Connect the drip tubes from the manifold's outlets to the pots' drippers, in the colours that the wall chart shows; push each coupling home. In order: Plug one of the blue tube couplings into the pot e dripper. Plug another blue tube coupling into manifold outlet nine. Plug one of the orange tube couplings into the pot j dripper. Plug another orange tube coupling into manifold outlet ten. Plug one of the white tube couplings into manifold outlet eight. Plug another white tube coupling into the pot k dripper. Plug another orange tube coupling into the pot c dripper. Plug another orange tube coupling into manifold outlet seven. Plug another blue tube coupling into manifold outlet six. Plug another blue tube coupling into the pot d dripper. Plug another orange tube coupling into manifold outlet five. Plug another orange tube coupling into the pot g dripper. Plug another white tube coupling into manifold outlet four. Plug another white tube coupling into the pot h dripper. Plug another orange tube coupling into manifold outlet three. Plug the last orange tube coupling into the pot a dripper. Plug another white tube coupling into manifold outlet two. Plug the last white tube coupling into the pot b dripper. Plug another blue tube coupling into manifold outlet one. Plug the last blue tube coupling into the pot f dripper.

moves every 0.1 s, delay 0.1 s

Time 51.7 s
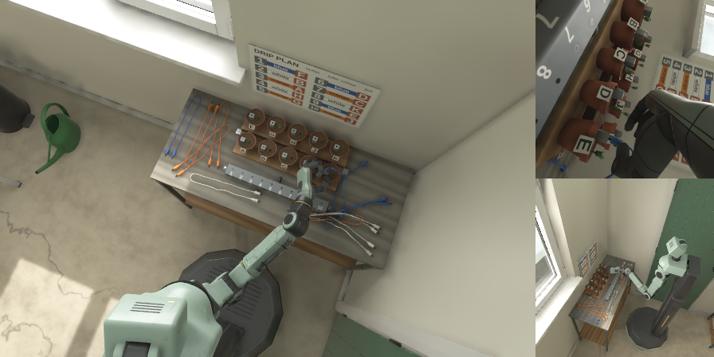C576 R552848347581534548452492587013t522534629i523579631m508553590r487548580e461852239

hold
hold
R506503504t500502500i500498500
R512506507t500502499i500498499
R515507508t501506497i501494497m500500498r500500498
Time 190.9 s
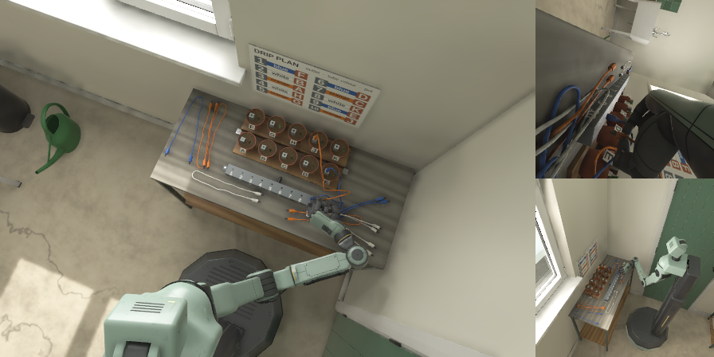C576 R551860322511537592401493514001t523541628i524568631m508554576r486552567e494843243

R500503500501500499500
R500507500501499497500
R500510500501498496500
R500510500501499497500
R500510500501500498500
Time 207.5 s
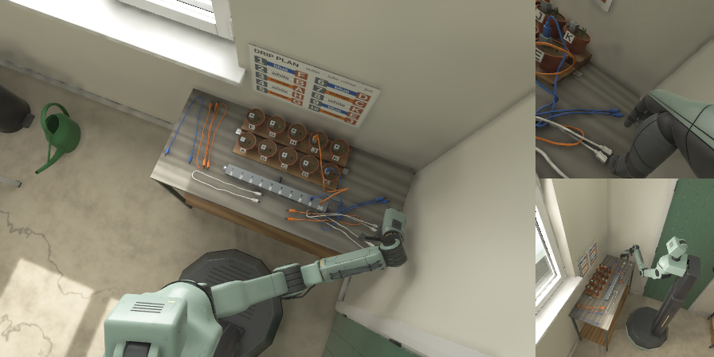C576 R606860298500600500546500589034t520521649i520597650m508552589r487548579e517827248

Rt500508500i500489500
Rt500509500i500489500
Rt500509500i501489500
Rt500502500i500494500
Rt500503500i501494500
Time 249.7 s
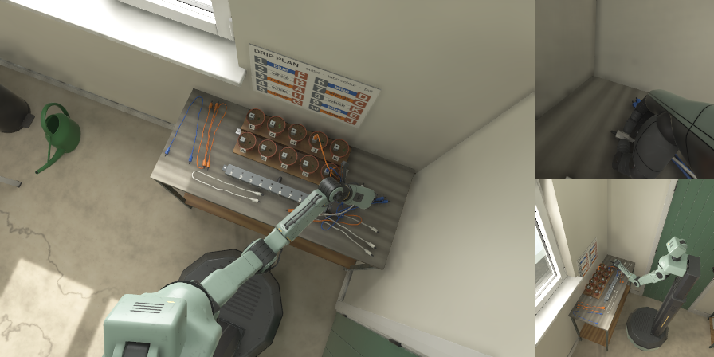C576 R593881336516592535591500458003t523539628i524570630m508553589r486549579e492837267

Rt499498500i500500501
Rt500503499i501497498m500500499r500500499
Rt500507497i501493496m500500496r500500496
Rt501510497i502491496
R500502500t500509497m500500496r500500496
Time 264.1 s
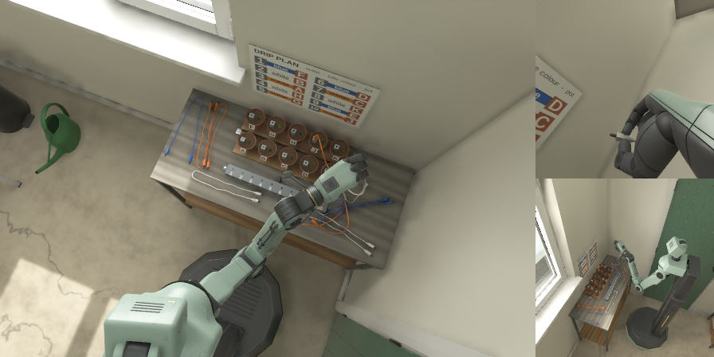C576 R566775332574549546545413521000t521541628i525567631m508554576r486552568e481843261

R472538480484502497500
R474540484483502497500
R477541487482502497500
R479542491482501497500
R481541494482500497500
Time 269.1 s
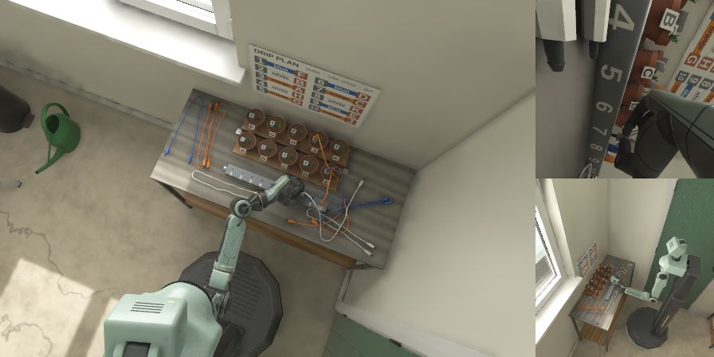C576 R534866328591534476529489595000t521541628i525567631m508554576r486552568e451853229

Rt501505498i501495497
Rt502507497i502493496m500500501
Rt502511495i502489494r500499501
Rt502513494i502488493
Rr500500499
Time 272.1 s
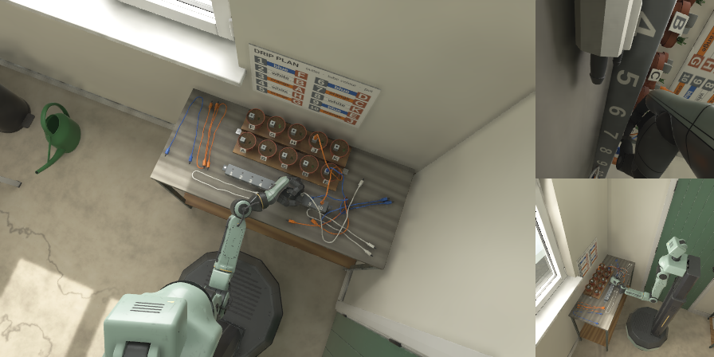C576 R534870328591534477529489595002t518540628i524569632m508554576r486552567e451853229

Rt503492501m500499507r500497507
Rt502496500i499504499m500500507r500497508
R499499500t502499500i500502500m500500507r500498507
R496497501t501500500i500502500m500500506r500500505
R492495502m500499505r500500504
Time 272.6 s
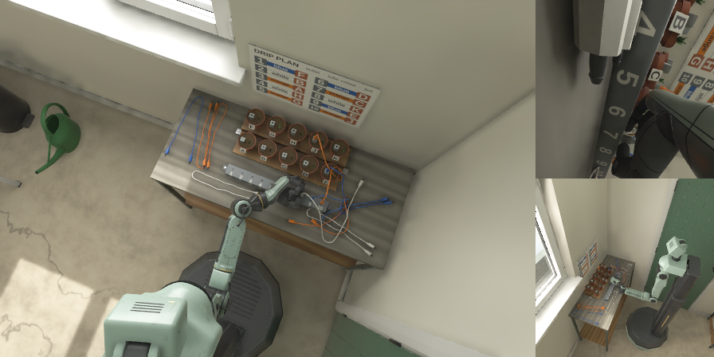C576 R534870328591534477529489595012t522534628i524577631m508553585r487548577e451853229

R488492503m500500503
R486489504
R486489504m500500501
R489491503
R494494501
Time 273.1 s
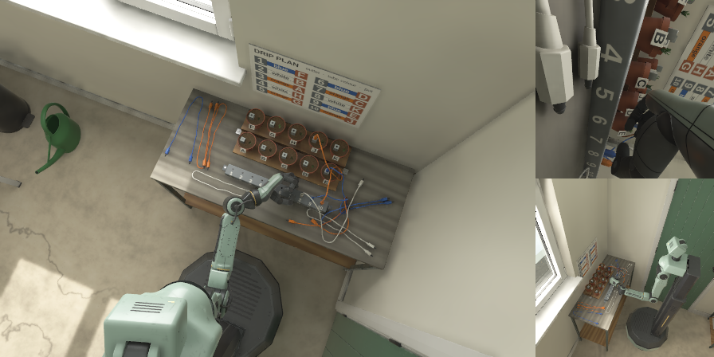C576 R527865330591534477528489595013t522534629i523579631m508553589r486548580e451853229

hold
hold
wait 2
R500496502503502501500
R500492504506504501500
R500488506509506502500
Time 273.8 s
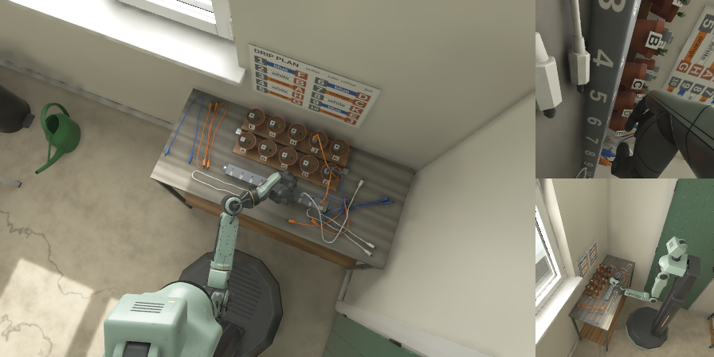C576 R526863330591535476530487595013t522534629i523579631m508552589r486548580e452853230

R501485507511507503500
R503483508513509503500
R504484508513510503500
R505484508514510502500
R507485507514510502500
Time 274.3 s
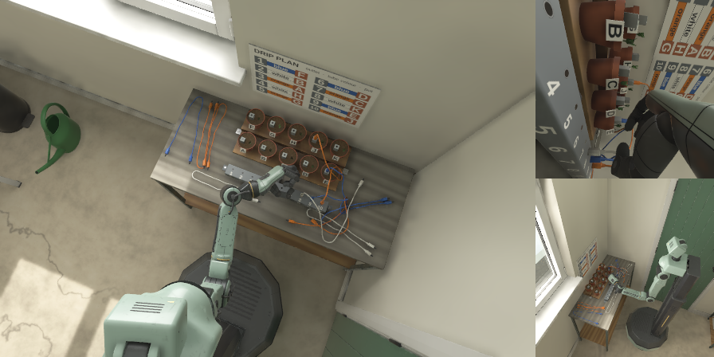C576 R527856334585545472544469584013t522534629i523579631m508552589r486548580e453852239

R508486506514510502500
R510487505514511502500
R512488504514511502500
R514489503514510502500
R516490501514510503500
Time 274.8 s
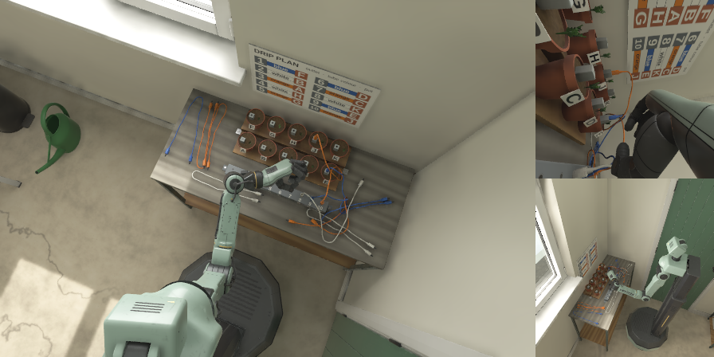C576 R532849337577557470561451562013t522534629i523579631m508552589r486548580e455851251

R518491500514510503500
R520492498514510503500
R521494497514510504500
R523495496514509504500
R525497494514509504500
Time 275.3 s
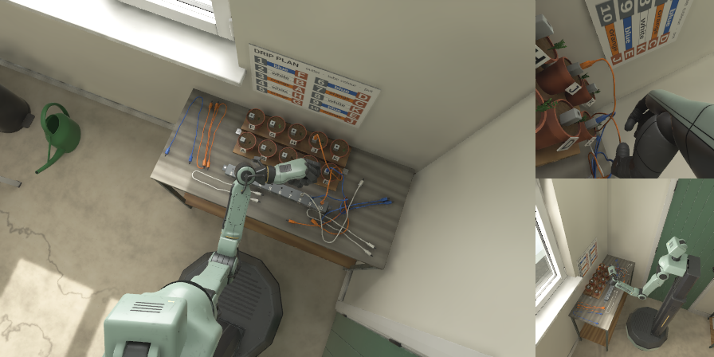C576 R542845337567569473574442534013t522534629i523579631m508552589r486548580e460848259

R527499492514509505500
R527501492514509506500
R528502492514508506500
R528504491514508506500
R528505492514508506500
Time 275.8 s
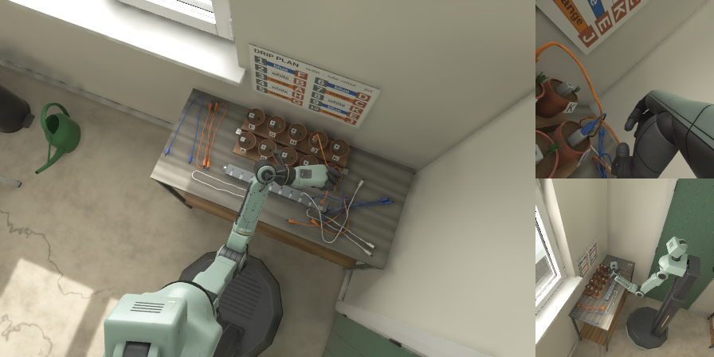C576 R558846333554583485584446502013t522534629i523579631m508552589r486548580e468846264

R528507493514508507500
R528510494514508507500
R527511495514508507500
R526512497514508508500t500501500
R526513499514508508500
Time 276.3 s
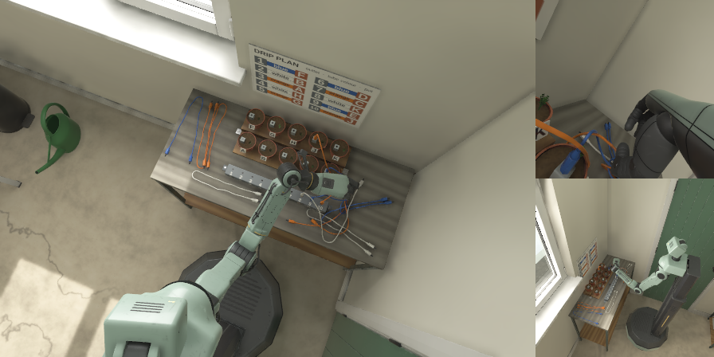C576 R571851330542591499589459478013t522533629i523579631m508552589r486548580e475843266

R524516501513508508500
R523518503513508508500
R520520504513508508500
R518521505512508507500
R514521506511507506500
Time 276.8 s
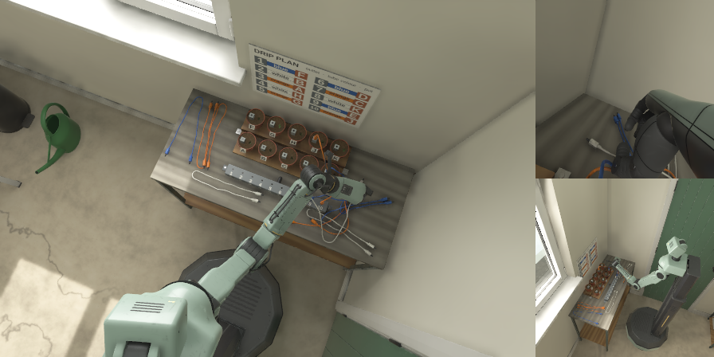C576 R585862332527594520588485454012t522534629i523579631m508552589r486548580e487838270

R511519506510506506500
R507514506507505505500
R504510504505503503500
R502506502
hold
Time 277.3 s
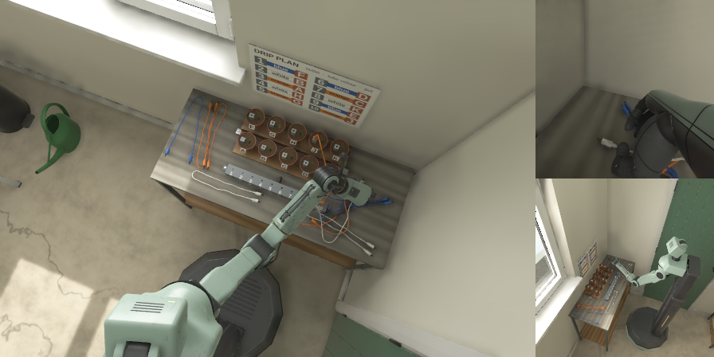C576 R589870336521593531584499445012t522534629i523579631m508552589r486548580e491836271

R500500500500500500500
hold
hold
R502504504500499500500
R505510508500498500500
R508515511500497500500
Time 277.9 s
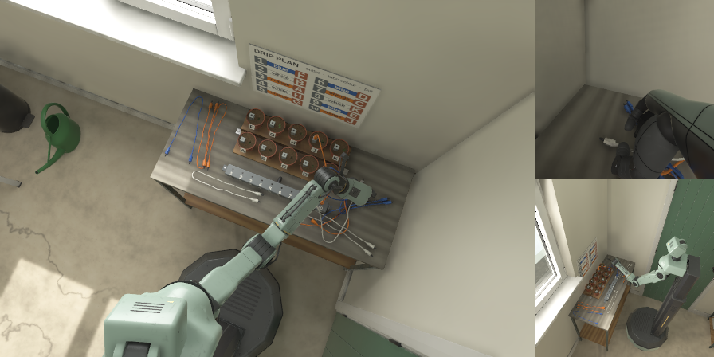C576 R590872337520593531584500446012t522534629i523579631m508552589r486548580e491836271

R508518511500497500500
R505518507
R501516502501499500500
R499512500
R500509500500500500500
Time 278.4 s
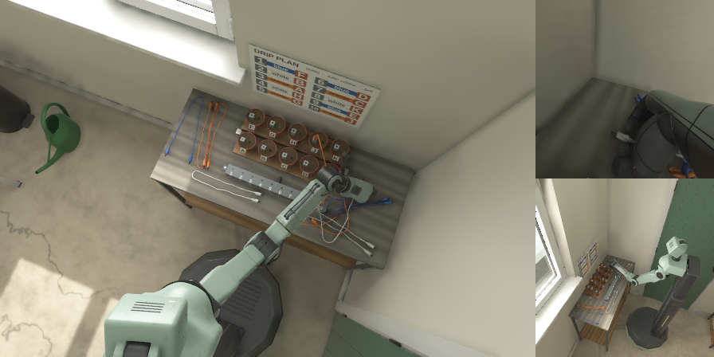C576 R592881341519593532586500449012t522534629i523579631m508552589r486548580e493834273

hold
Rt500499501
Rt500501501i500499500
Rt500504501i500495501
hold
Ri500495500
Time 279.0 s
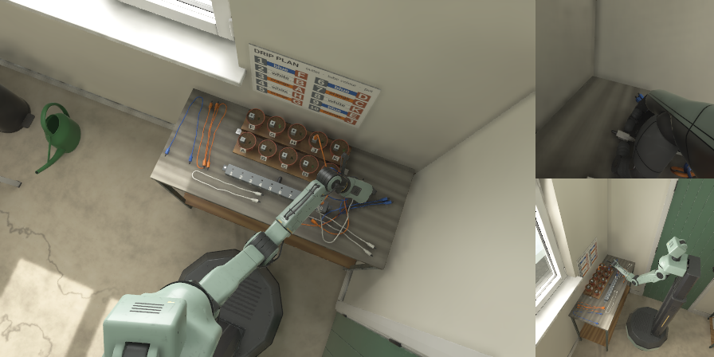C576 R593881341519593533586500449009t522536628i524576631m508552589r486548580e493834273

Rt500502500i501495500
Ri501495500
Rt500502500i501495500
R500504499t499503500i500495500
Rt499499501i499500500
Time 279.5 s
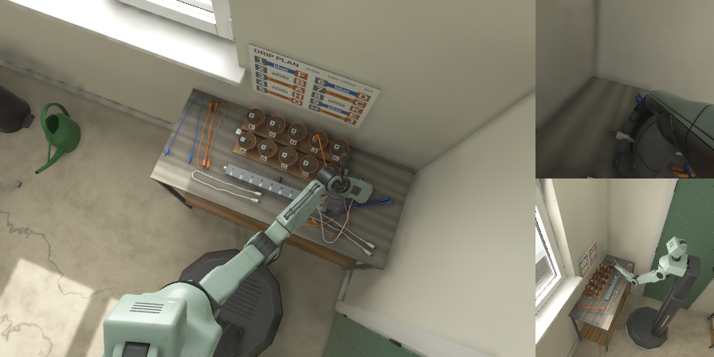C576 R593881341519593533586500449002t523539628i525568631m508552589r486548580e493834273

Rt500502499i500498498m500500499r500500499
Rt500505498i501495497m500500496r500500496
Rt501508497i502492496
R499502499m500500496r500500496
R499498499t500509497i501492496m500500496r500500497
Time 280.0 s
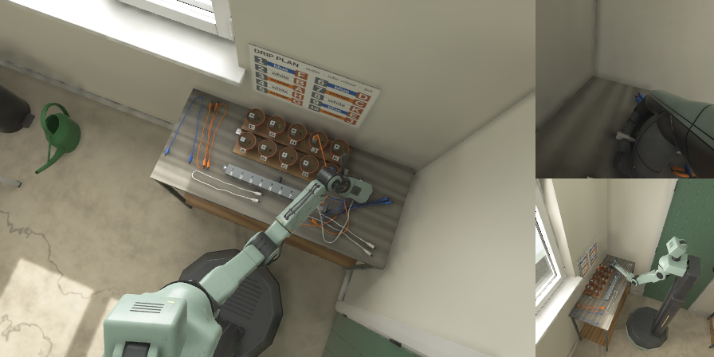C576 R593882341519593533586500449001t523540627i525567629m508553586r487548576e493834273

R500491500m500500496r500500497
R500481500t500507498i501493497m500500496r500501497
R500475500t501504499i501496499m500500496r500501497
R500478500t501503499m500500496r500501497
R500484500m500500497r500501497
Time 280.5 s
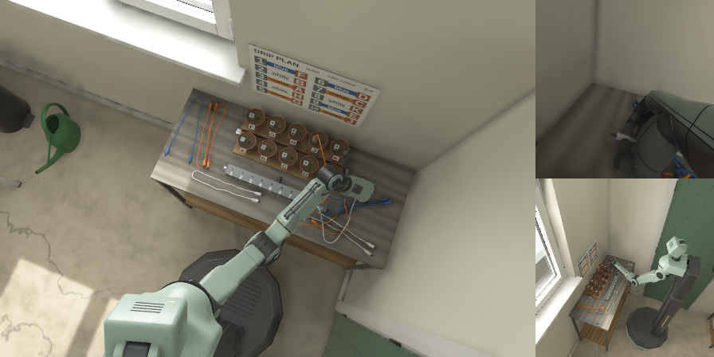C576 R592872341519593532586500449001t522540628i525568631m508553579r486550571e494833273

R500492500m500501497r500501497
R500497500r500501498
Rr500501499
hold
R500499500
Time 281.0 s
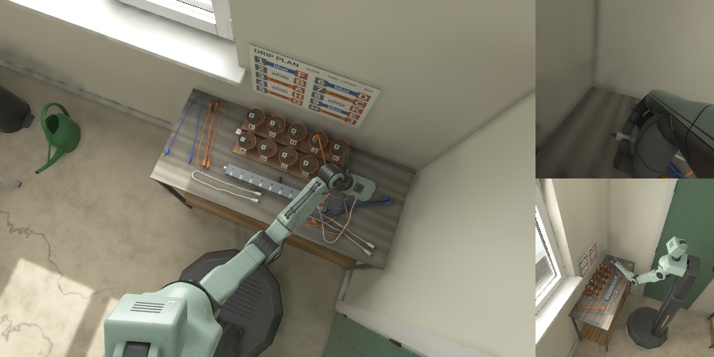C576 R592870341519593532586500449001t522540628i525567631m508554576r486551568e494833274

R499491501500497498500
R498482502500494495500
R497472503499492493500
R496463503499490491500
R495458504499488490500
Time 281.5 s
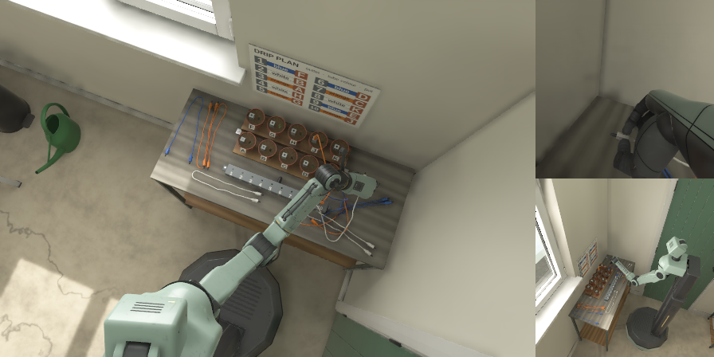C576 R592860342523591534590492458001t522540628i525567631m508554576r486551568e492835272

R495455504498487489500t501505498
R495453504498486489500t501506498i500494497
R495453503499486489500i501493497
R495453503499487488500t501507497i501492496
R496452503499487488500t502508497
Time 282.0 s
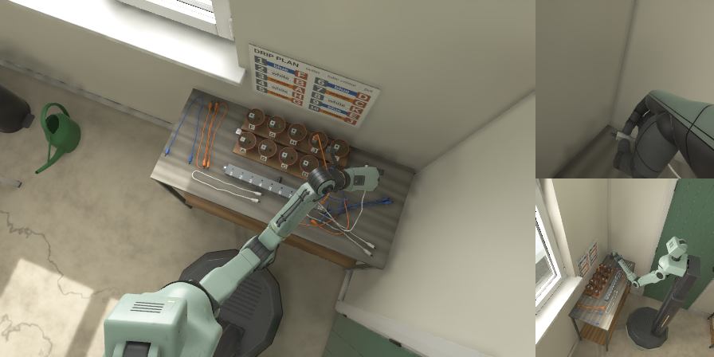C576 R589834344533586538594472483001t522540628i525567631m508554576r486551568e489837270

R496452504499486489500t502509496i502492495
R496452504498486488500t502510496i502491495
R496453503498487488500
R496455502498487488500
R496459503498487488500
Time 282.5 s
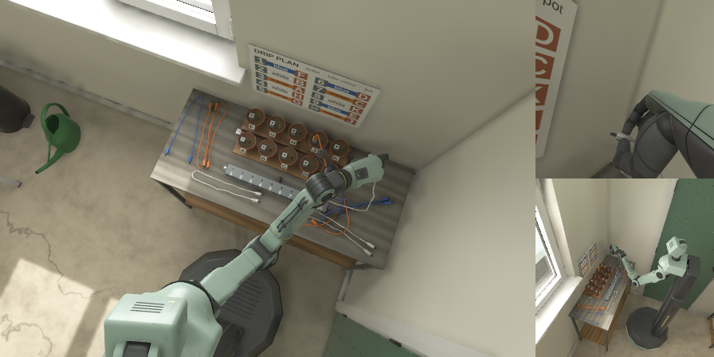C576 R587808346542579544587450508000t523541628i525567630m508554576r486551568e492836270

R496463504497487488500
R496468503496488488500
R496473503496488488500
R496479505496488488500
R496485505495488488500
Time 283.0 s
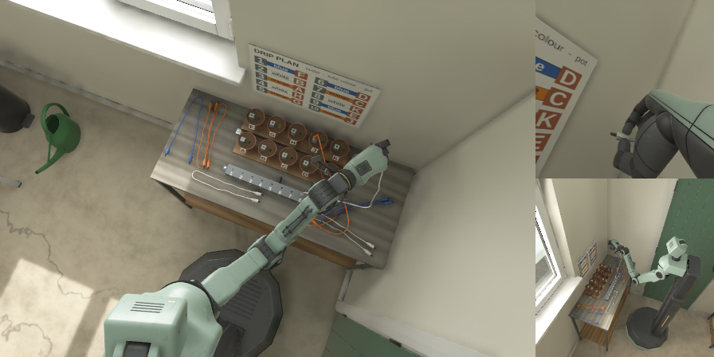C576 R585788349549572549566432533000t523541628i525567630m508554576r486551568e497833270

R495491506494489487500
R494497507493490487500
R495503508492490488500
R495507508492490488500
R495512508492490488500
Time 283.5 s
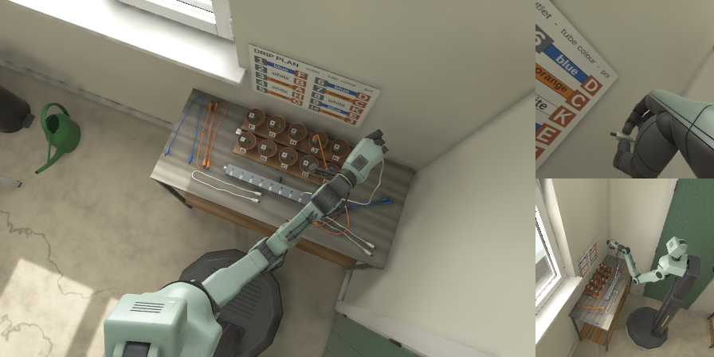C576 R582787353556566550540426554000t523541628i525567630m508554576r486551568e497834268

R495516509491491488500
R494519510491491488500
R493521510491491488500
R493523510490492488500
R493525510490492488500
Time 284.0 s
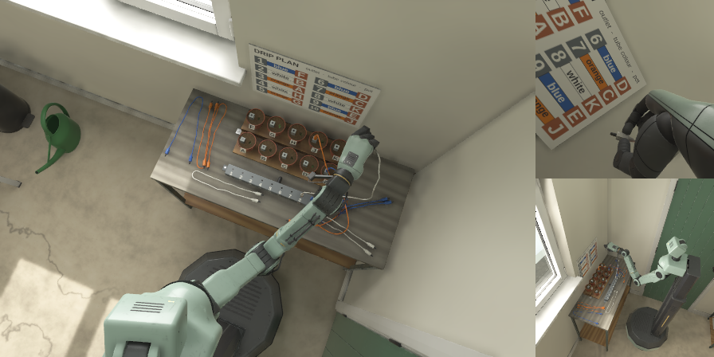C576 R580796357562562548514431571000t523541628i525567630m508554576r486551568e494837265

R492526510490492487500t502508497i501492497
R491527510490492487500i501493497r500501499
R491528510490493488500i501492496
R491527510490493488500t501508497i501493496
R490528509490492487500t501505499i501495498
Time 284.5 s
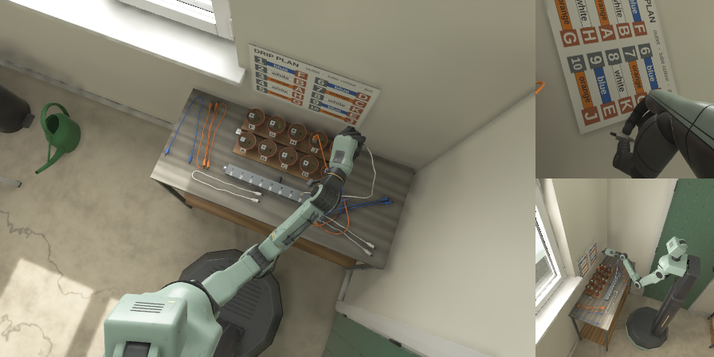C576 R576811363570555546488445583001t523541628i525567631m508554576r486552567e489840263

R491528509490493487500
R491528510490493487500
R489528510489493488500r500500501
R490527509490493488500
R491525509490493488500t500506497
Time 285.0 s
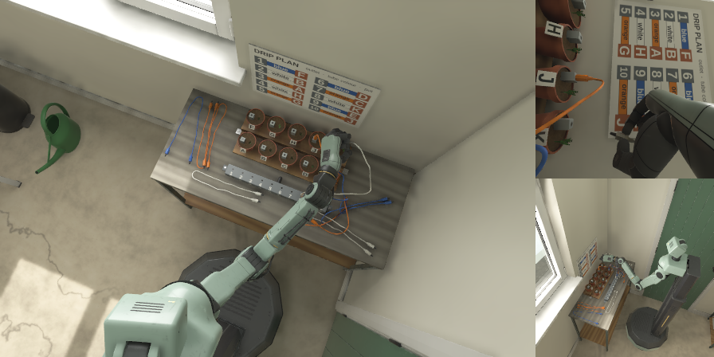C576 R570827369577544546463471588001t523540629i525567632m508554576r486552567e484843261

R492523508491494489500
R493519507492495491500i500495497
R494515505494496494500t501505498
R496510504496498496500
R498505502498499498500i501495497
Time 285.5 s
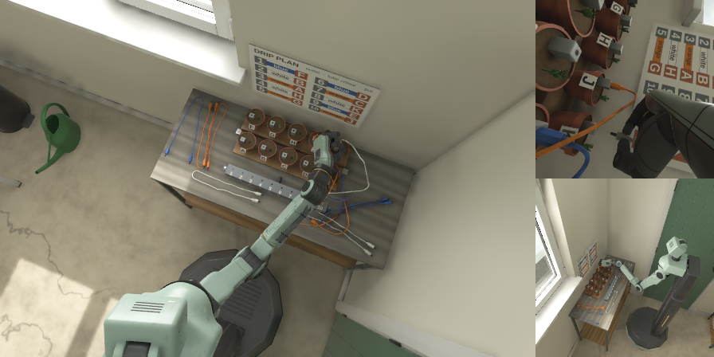C576 R567836372579539547453489588001t523540629i524567631m508554576r486552568e482843261

hold
hold
hold
hold
hold
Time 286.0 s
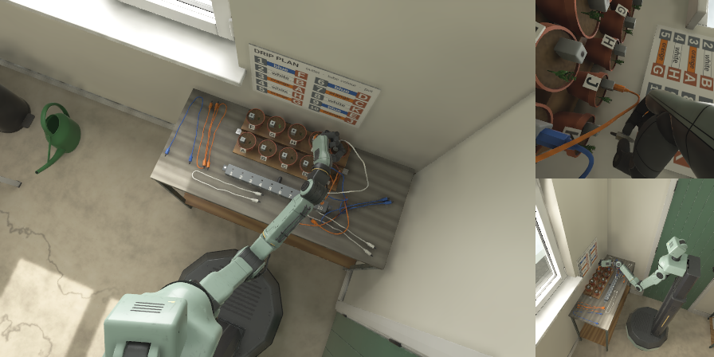C576 R566837373579538547453490587001t523540629i524567631m508554576r486552568e481843261

R500499499
hold
hold
hold
hold
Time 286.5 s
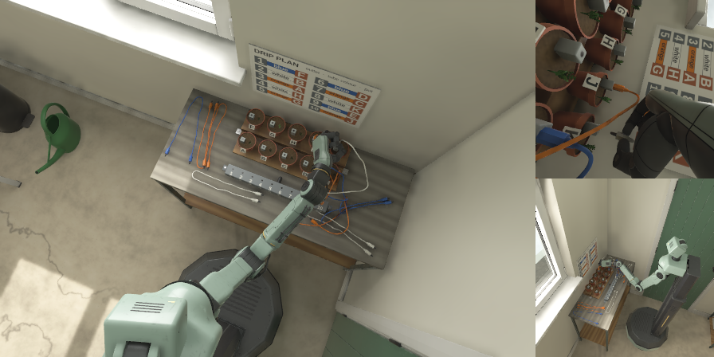C576 R566837372579538547453490587001t523540629i524567631m508554576r486552568e481843261

hold
hold
hold
hold
R500500500500500499500
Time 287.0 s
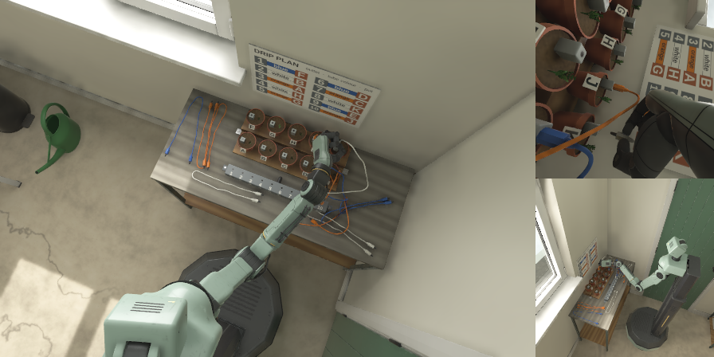C576 R566837372579538547453490588001t523540629i524567631m508554576r486552568e481843261

R500504500497499499500
R500509500495498498500
R500510500496498498500t499505498i501494497
R500511500497498499500
R500510500498499500500
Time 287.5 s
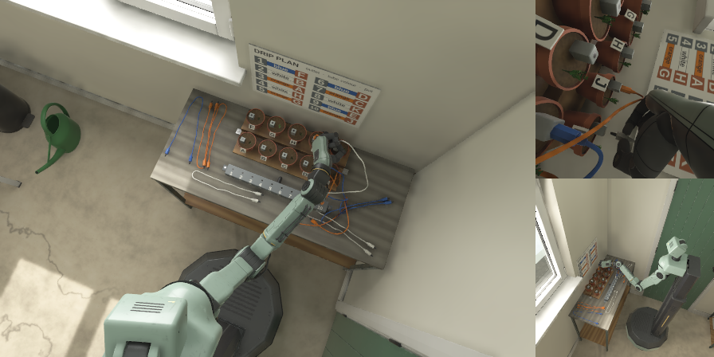C576 R566840372579539547450496587001t523541629i524567631m508554576r486552568e482843262

R500507500499500500500
R500504501t501506498i501493497
R500502501t501507497i502492496
Rt501508497
Rt501509496i502491495
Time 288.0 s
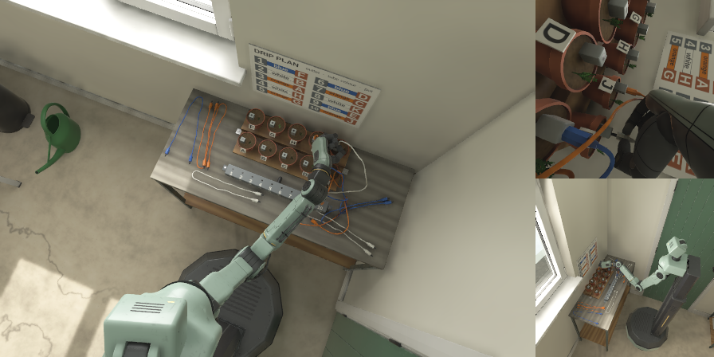C576 R566843372579539547450497586001t522541629i525567631m508554576r486552568e482843261

Rt501510496i501490495
hold
Ri502490495
Rt502510495
hold
